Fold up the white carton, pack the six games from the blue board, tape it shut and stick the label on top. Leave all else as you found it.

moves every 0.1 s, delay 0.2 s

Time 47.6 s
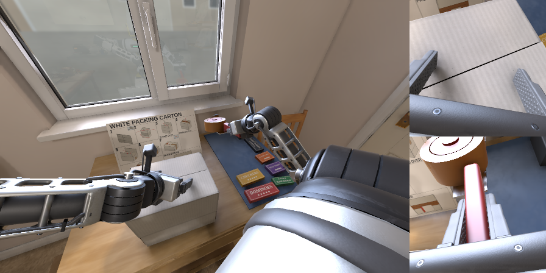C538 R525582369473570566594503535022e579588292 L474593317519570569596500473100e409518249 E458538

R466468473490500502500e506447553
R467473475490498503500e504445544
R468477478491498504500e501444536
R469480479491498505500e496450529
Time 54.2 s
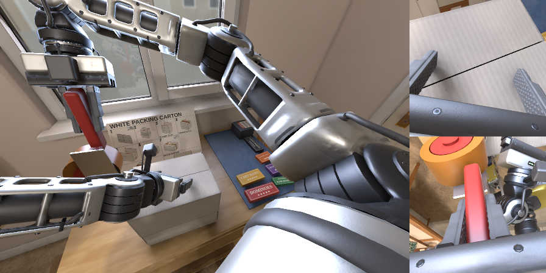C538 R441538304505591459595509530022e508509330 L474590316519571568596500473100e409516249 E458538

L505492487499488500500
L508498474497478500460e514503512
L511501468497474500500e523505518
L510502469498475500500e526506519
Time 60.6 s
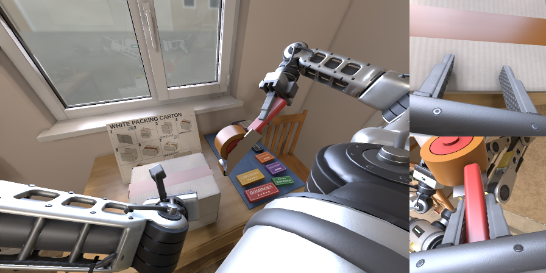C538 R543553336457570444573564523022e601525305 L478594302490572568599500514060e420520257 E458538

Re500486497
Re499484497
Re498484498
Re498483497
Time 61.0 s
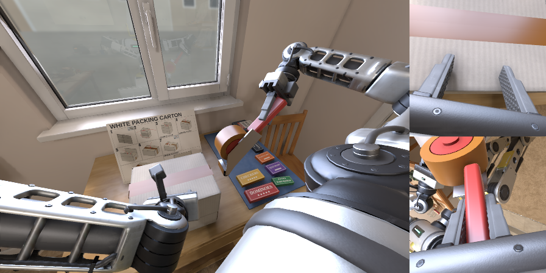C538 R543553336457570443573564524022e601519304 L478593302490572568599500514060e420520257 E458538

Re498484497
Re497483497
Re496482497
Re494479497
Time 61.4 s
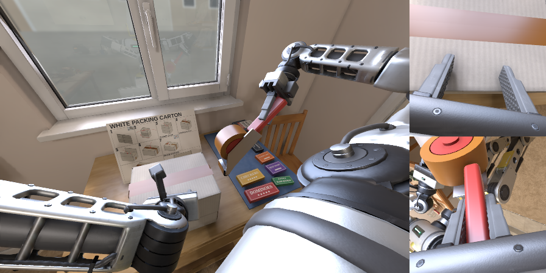C538 R543553336457570444573564523022e600512303 L478594302490572568599500514060e420520257 E458538

R501495501e493479497 L501503500
R505483502e496485496 L501496500
R507473505500501501500 L500488500
R501478513501504501500 L500481500
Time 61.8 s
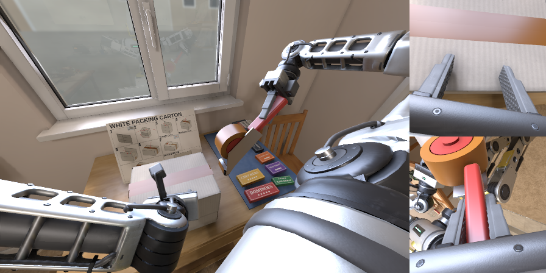C538 R544550337457570443573564523022e597504302 L479593301491573568599500514060e420520257 E458538

R493490522502506499500 L499480500499499499500e497485495
R487497532504509497500 L494484501495495496500
R485501539506512496500 L489488500491490492500
R486509540509513497500 L484491500485484487500
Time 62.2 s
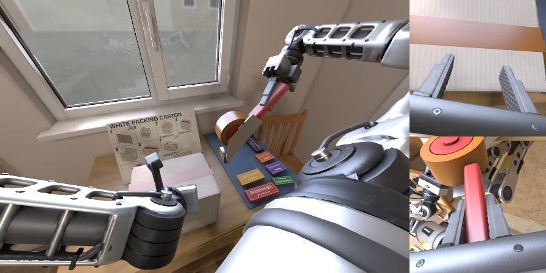C538 R541544348454575453579559518022e595505306 L477585302491577563598496519060e417514254 E458538

R489521539513512498500 L480494499481480482500
R494537540517512497500 L480496498479479480500
R497548540519512497500 L482499497479480480500
R500550538520510498500 L484500497480482479500
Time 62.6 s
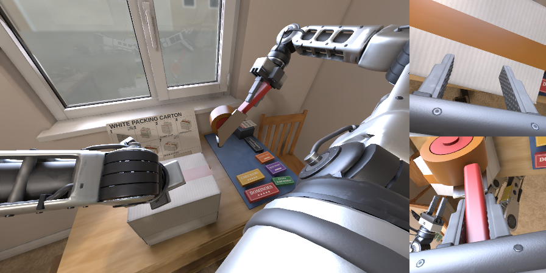C538 R538554364453585475585551514022e592508311 L470582301497591540587483546060e408517248 E458538

R503549534521507498500 L486501496481484478500e481519485
R505548532522505498500 L487501496481485477500e483519485
R507548530523503498500 L487500496482485477500
R508549529524503498500 L486500497483484476500
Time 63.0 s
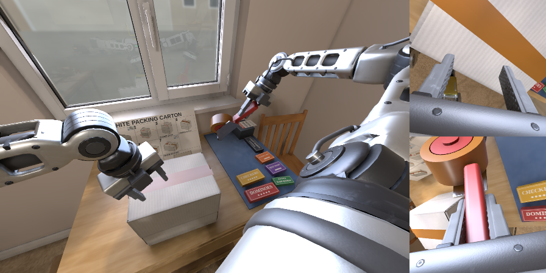C538 R539576379456589508589542518022e594511311 L463582300522597514565475572060e400525242 E458538

R508548526525503498500 L486501498484484474500
R508547522526500498500 L485503499486485473500
R507546519527497499500 L484505501487485473500
R507546518530495499500 L483506501487485473500
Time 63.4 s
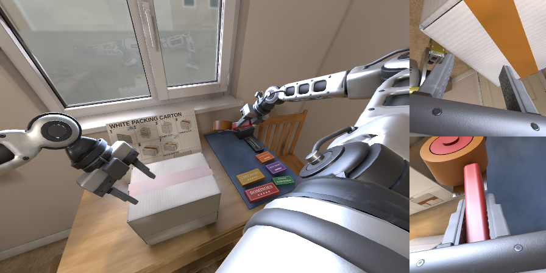C538 R543600392460580545591529530022e594516313 L456583299560580500531476592060e394538234 E458538

R507546516532493499500 L482508501488485473500
R506544513531493499500 L479510502491483473500
R503540511527493500500 L475512503494481473500
R504537508521496499500e490554502 L471515504495480473500
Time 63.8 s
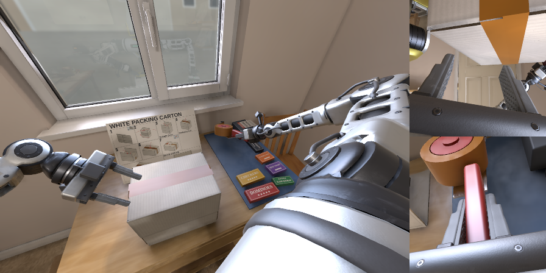C538 R545620399455553572588510547022e592533317 L447586300587549508499486599060e392553225 E458538

R501534504515497500500 L472516504495481474500
R502532501 L476514503496484479500
R499527500 L481510502497488484500e510525489
R499521500 L490505501e508517494
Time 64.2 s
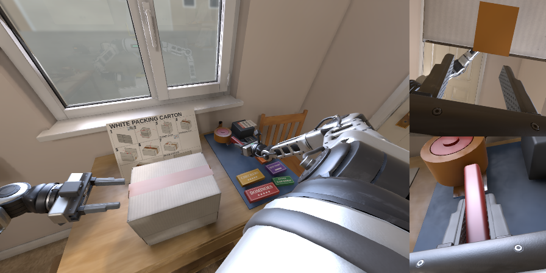C538 R546634400453542578586501551022e587553317 L437592302594521528472497596060e394566216 E458538

R499515500502500500526 L498502500500499498500e503506499
R500506500 L500500500500500500500
hold
hold
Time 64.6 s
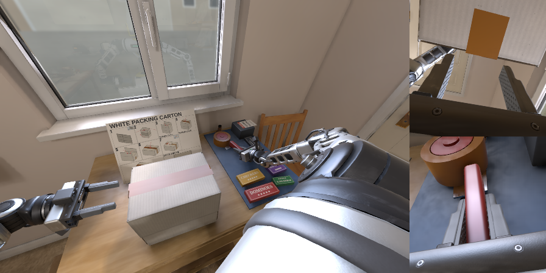C538 R546641401453540579586500551048e584560317 L434593302593514533467500594060e396570215 E458538

hold
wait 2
R501499499
R504491493
R508479487
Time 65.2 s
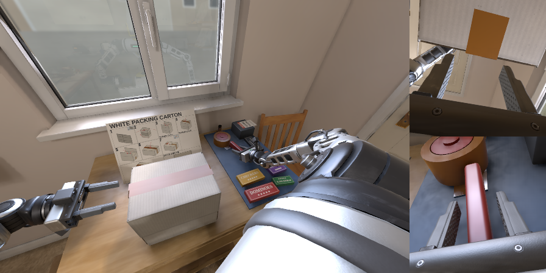C538 R546641400453541579586500551048e584560317 L434593302593514533467500594060e396570215 E458538

R509461486
R507449487499500500500
R504458486495503501500
R501476484489506503500
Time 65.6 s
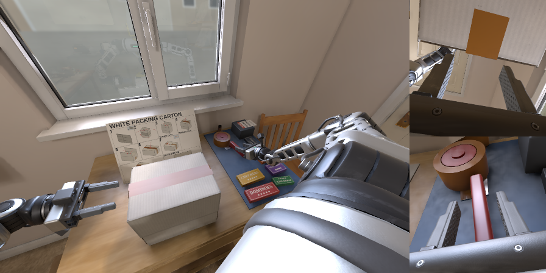C538 R550625395454541578586500551048e591542317 L434593302593514533467500594060e396570215 E458538

R498489483481511506500
R495493481474515508500
R492494478471517509500
R491495475470517510504
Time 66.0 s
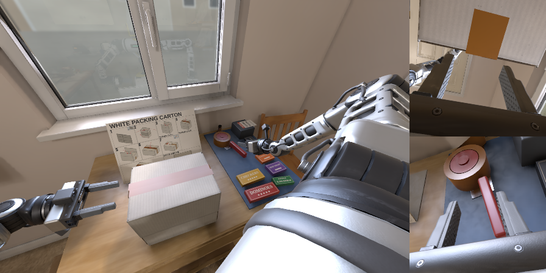C538 R549618387462558572592519534048e592524317 L434593302593514533467500594060e396570215 E458538

R489494473470515511500
R487493472471514512504
R486492470472513512500
R485492468472513512504
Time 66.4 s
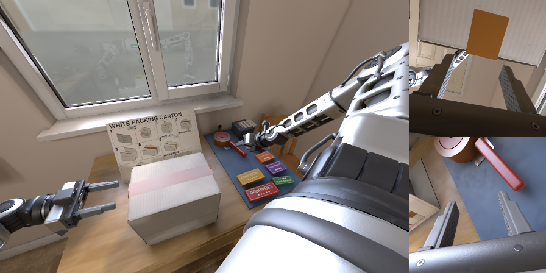C538 R544615374464581546590544493056e588511317 L434593302593514533467500594060e396570215 E458538

R483491468471513513500
R481491467471512513500
R480489468471511514500
R479488468471510515500
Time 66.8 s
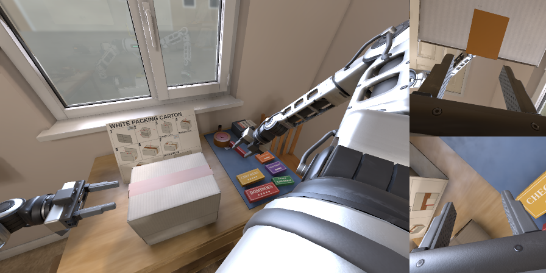C538 R536611359453587516576549456060e585504317 L434593302593514533467500594060e396570215 E458538

R478488469472509516500
R478488469472509517500
R478487471473509517500
R479486473473508517500
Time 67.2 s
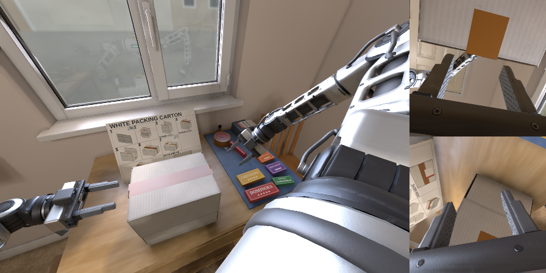C538 R527606347436576492558541430060e587506316 L434593302593514533467500594060e396570215 E458538

R479485475473506519500
R479485476473505520500
R480485478474505521500
R482485480476506520500
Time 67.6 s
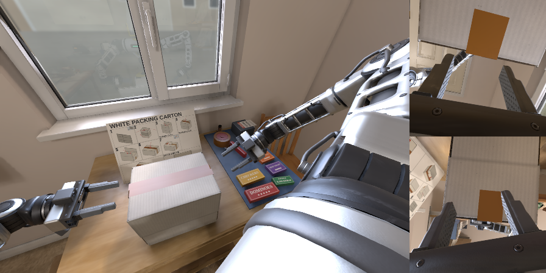C538 R518600336416548474541522411060e590515317 L434593302593514533467500594060e396570215 E458538

R485487484480505516500
R489490488484503512500
R494494494491501507500
hold
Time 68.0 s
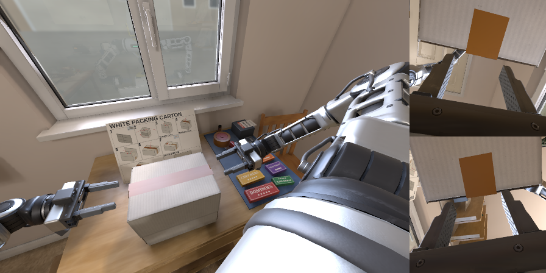C538 R511594328406515470531500405060e591525317 L434593302593514533467500594060e396570215 E458538

hold
hold
R500502500 L500502500
R500508500e500508500 L500508500e501508500
R500516500e500516500 L500516500e500517499
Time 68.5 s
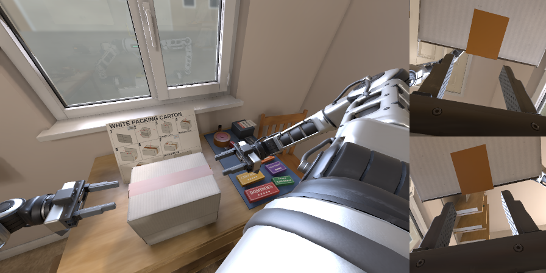C538 R511594328406514470531500405060e592526318 L434594302593514533467500594060e396570215 E458538

R500523500e500523500 L500522500e500522500
R500526500e500526500 L500526500e501523501
R500525500e500525500 L500525500e501523501
R500523500e500523500 L501522500e501522500
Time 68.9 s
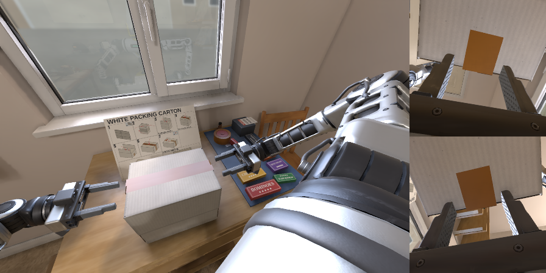C538 R511595328406514470531500405060e592527318 L434595302593514533467500594060e396571215 E458538

R500520500e500520500 L500520500e500520500
R500519500e500519500 L500519500e500520500
R500517500e500517500 L500517500e499519499
R500512500e500512500 L500512500e498516498
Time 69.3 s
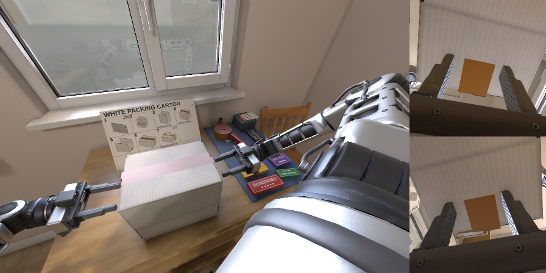C538 R511595328406514470531500405060e592528318 L434595302593514533467500594060e396571215 E458538

hold
hold
hold
hold
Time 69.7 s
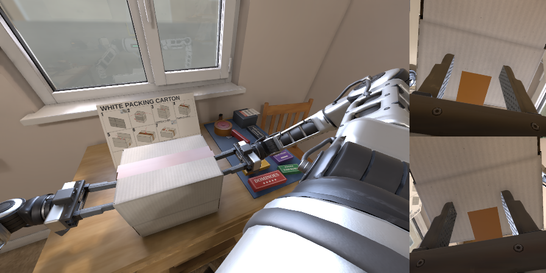C538 R511593328406514470531500405060e592526317 L434593302593514533467500594060e396571215 E458538

hold
R495501498 L505501503500501500500
R490501496500501500500 L510501507500502500500
R487500496 L512501509500502500500
R487500496 L511501508500502500500
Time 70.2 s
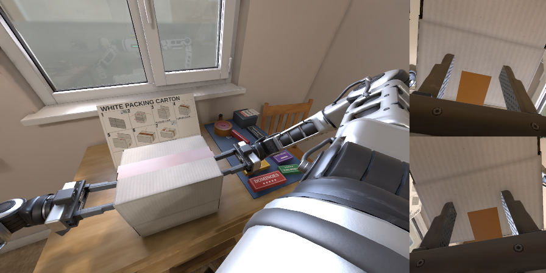C538 R509594327406514470530500405060e592527317 L436594304594514532468500595060e397571217 E458538

R489500497 L509501506
R492500498 L508500503
R495500498 L506500501
R495499498501500501500 L507499501501501500500
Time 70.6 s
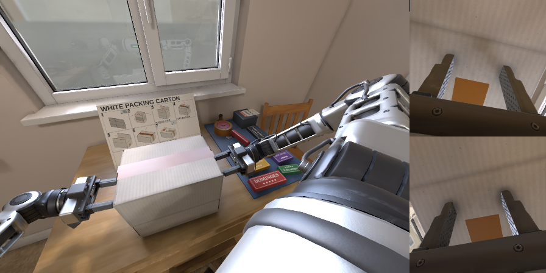C538 R504594326406514470530500405060e592528318 L440594306594514530470500595060e399571220 E458538

R495494499505501502500 L507494501505502501500
R495488500509501504500 L507487500510502503500
R495484499513501505500 L507484499515501504500
R495483499517501506500 L507485499518501505500
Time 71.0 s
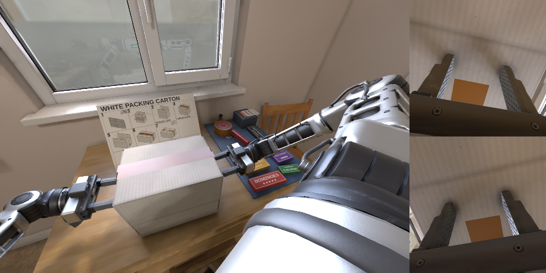C538 R504592326405514470531508405060e592526317 L440591306594514532469493595061e398571219 E458538

R495485499520501508500 L507487499520502506500
R495488499522501509500 L508489499523502506500
R496491498524500510500 L508492498526502506500e501506494
R496493497526499511500 L509495497528502507500
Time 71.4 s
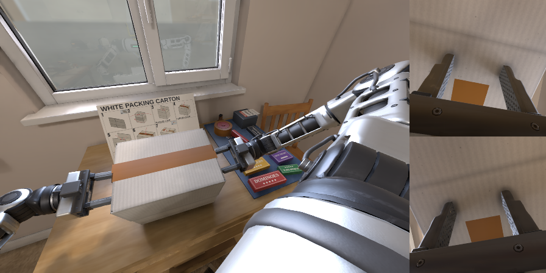C538 R504587326404513473529533410060e592521316 L440586306593513535470467590061e397573215 E458538

R496497497528499513500 L509499497530502508500
R496500497530498514500 L509502496531503508500
R496503497531497514500 L509506496533504509500
R496505496532496514500 L509508495534504510500
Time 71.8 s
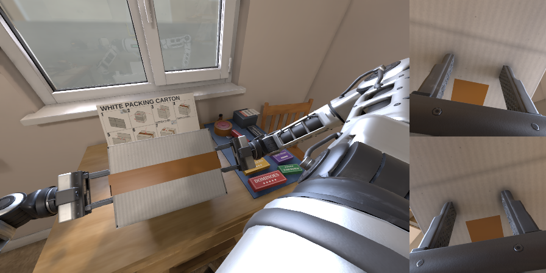C538 R504585325403507475522575437060e592522316 L440584305592506539478426563061e399576212 E458538

R496507496533495515500 L509510495534504510500
R496509496534495515500 L509512495535505511500
R497509496534494514500 L509512495535505513500e509506506
R497507495534494514500 L509511495535505514500e507504505
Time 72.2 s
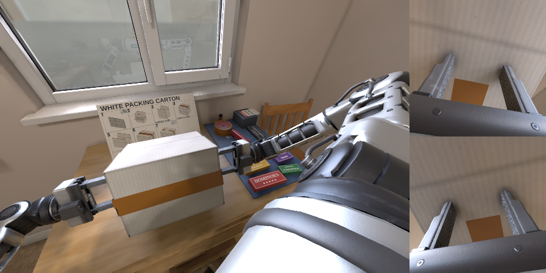C538 R505588324405502470510597476060e592530317 L441587303593500537490404525061e405582212 E458538

R497506495535494514500 L508509496534506515500e506503506
R497504495535494513500 L508508496534507516500e505502507
R496503495534494512500 L507506497533507516500e503500506
R496502495534494512500 L507506497531506517500e501499504
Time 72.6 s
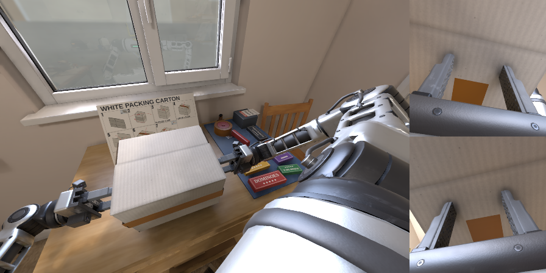C538 R505593323408503462489593534060e592534317 L442592300596502529512407466061e407584214 E458538

R497502496533495511500 L507505498530506518500e500498502
R497502496531496511500 L506505499529505518500e499499500
R496504496530497510500 L506506500527503517500e499501497
R496506496528498510500 L505508501526502516500
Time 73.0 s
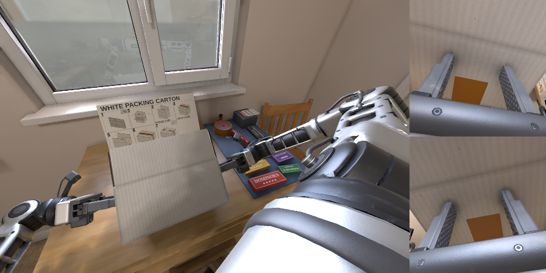C538 R506594323409509459475568569060e592533317 L443594299596511524525432431061e407583215 E458538

R496509496526498509500 L505512501524501514500
R496513496523498508500 L505515502522501513500
R495514496520498508500 L505516502520500511500
R496515496518499508500 L505516502518499509500
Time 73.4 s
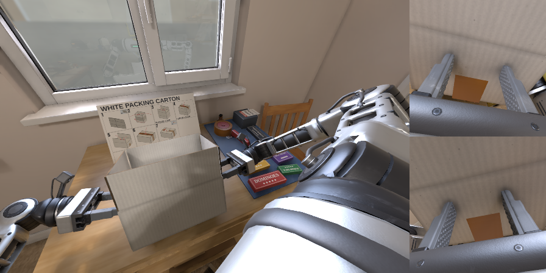C538 R506599323408514462467527591060e592534317 L443599298593523527533473410061e407585212 E458538

R496515496515499506500 L505516502515499507500
R496513496512499505500 L505514503512499505500
R496508496 L505509503
L505504502502499501500
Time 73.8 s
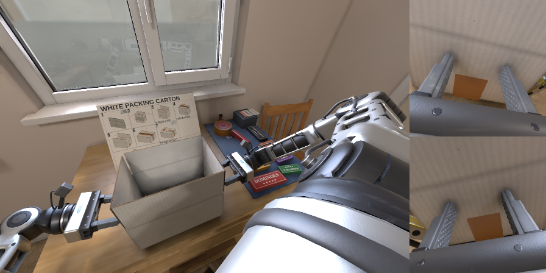C538 R506605323407515465466504594060e591538318 L443605298591526533535496406061e409587210 E458538

R499503497 L502503501
R504502499 L497503500
R510502502500499499500 L491503497
R515500505 L486500495
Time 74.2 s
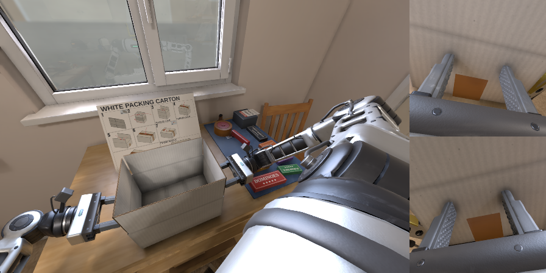C538 R506606322407514466465500594060e591539318 L443606298591526533535500406060e410588209 E458538

R510500504 L490500496
R503500501 L496500498
R500500500
hold
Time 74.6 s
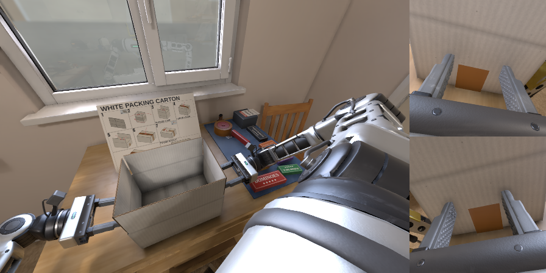C538 R510606324407514465465500594060e591538318 L439606297590526534535500406060e408587208 E458538

R501500501501500499504 L498499500
R505499502503500492500 L489492496
R509497503506500484504 L479484492
R512495505508501477500 L472477489e484487494
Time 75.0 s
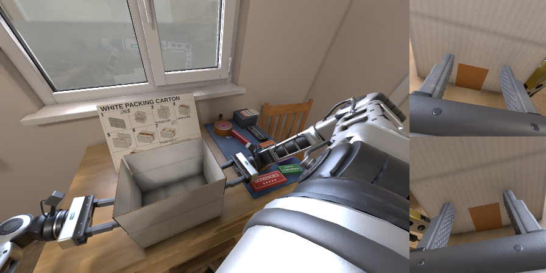C538 R512606324409523466465500594068e592535317 L435604295590526534536500407060e407586208 E458538

R515495506510501472504 L468474488e482485494
R519494507511501470500 L468472488e484485495
R522494507511501469504 L469470488e485485496
R524494508510501469500 L469468488e485484497
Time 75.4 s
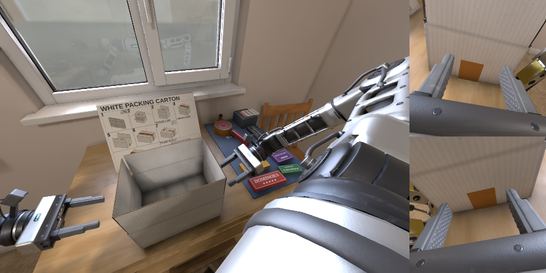C538 R519603327427563474467501594076e592513314 L422592290590526534536500407060e401581205 E458538

R527495509510501471500 L470468489e486483498
R533496507509501472500 L475472491
R540496504509501473500 L482479493
R548497501509500474500 L490488496
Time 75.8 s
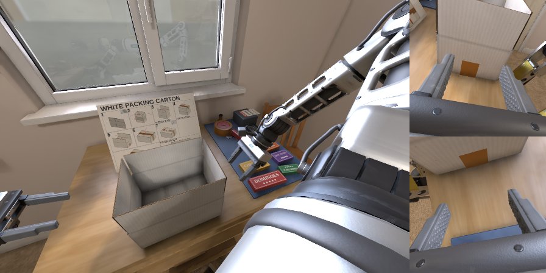C538 R530602330457589485468501595076e578489313 L411580286590526534536500407060e395573204 E458538

R551497499509500475500
R542497499507501481500
R531497498504501486500
R523499499503500490500e486495500
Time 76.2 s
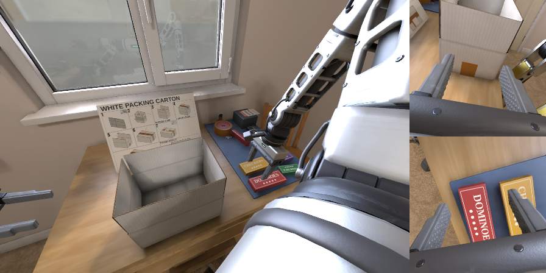C538 R550600330491600497469500595076e560476311 L408577285590526534536500407060e394572204 E458538

R512500500502500494500e497498499
R503500500
hold
hold
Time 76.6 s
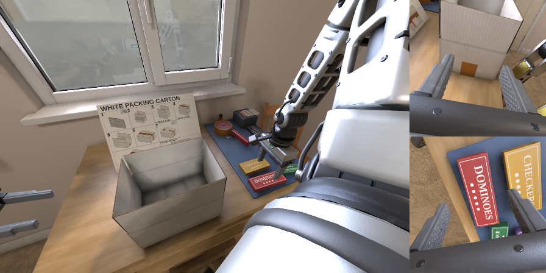C538 R556600329500600500470500595076e557475311 L408577285590526534536500407060e394572204 E458538

R515513505
R530526509
R534534510499500501500
R529534509 L500500500
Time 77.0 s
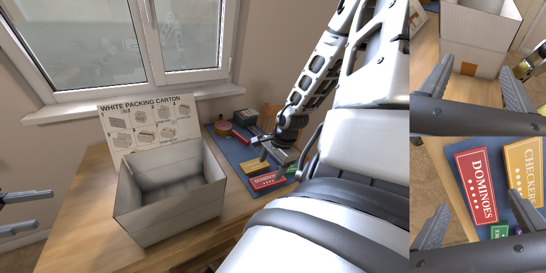C538 R564607332500600500470500595076e562480314 L408577285590526534536500407060e394572204 E458538

R517532505500501500500
R506527501
R500521500
R500515500
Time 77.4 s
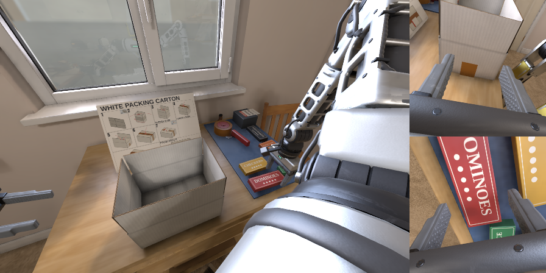C538 R571620334500600499471501596076e570493321 L408577285590526534536500407060e394572204 E458538

R500508500
hold
hold
R500500499500500500460
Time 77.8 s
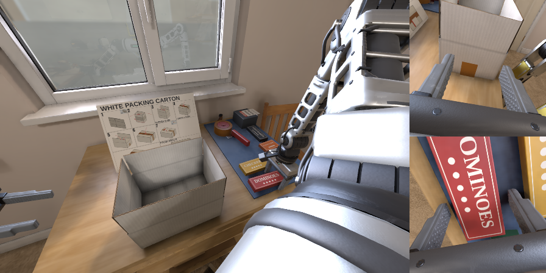C538 R571623334500600499471500596076e570497324 L408577285590526534536500407060e394572204 E458538

R500500500500500500460
R500500500500500500460
R500500500500500500460
R500497500500500500490
R500486500500500500490
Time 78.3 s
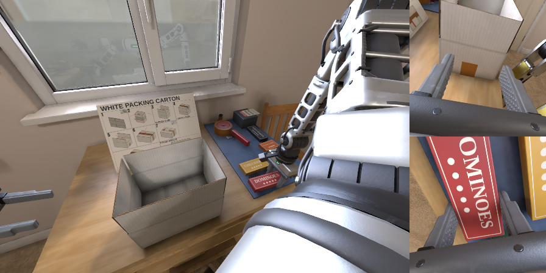C538 R571623334500600499471500596051e570497324 L408577285590526534536500407060e394572204 E458538

R500473500500500500490
R499464501
R500464500e498471477
R500478499
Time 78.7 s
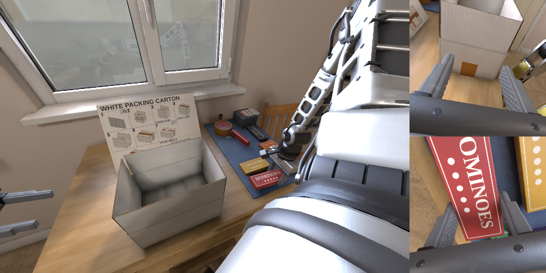C538 R571615334500600499471500596052e570488318 L408577285590526534536500407060e394572204 E458538

hold
hold
hold
hold
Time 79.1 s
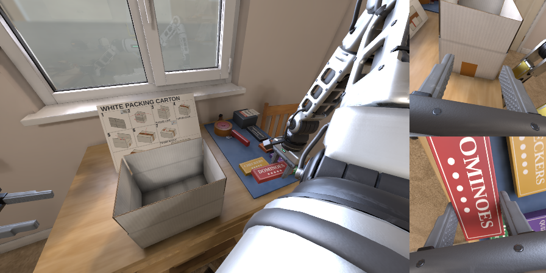C538 R571608334500600499471501596052e569484314 L408577285590526534536500407060e394572204 E458538

Re505501497
Re509501495
R500499500e510502494
Re511502494
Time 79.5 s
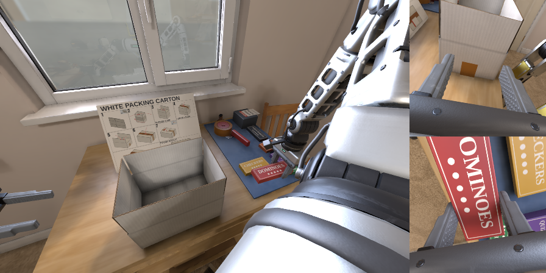C538 R571608334500600499470501596052e571484313 L408577285590526534535500407060e394572204 E458538

Re512503493
Re513503493
Re514504492
Re515505491
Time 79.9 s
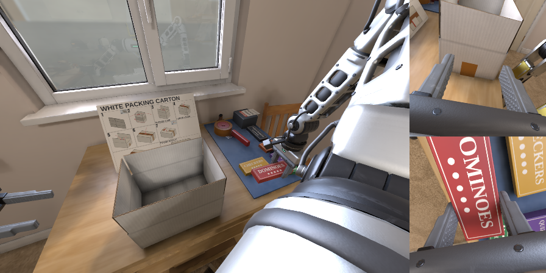C538 R571608334500600499471501596052e576485310 L408577285590526534536500407060e394572204 E458538

Re516506490
Re517507490
Re518508489
Re518509488
